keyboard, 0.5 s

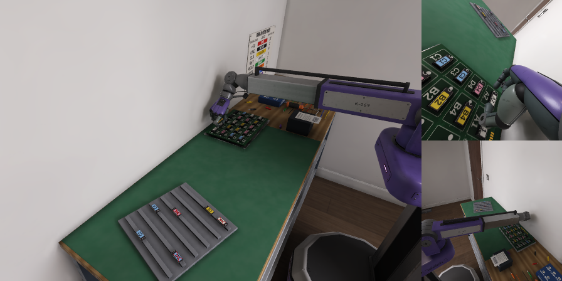R 55 609 1049, -5 100 2, -54 -1 -84, 16, tips 17 22 104, 17 73 105, 7 34 77, -8 29 69, -18 30 60. Base. Camera 654, 1 55 83, 100 -2 0

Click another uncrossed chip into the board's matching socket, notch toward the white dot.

> a19 s135 i1 q36 j2 z2 middle 0 2 7 ring -1 4 7 little 0 1 5
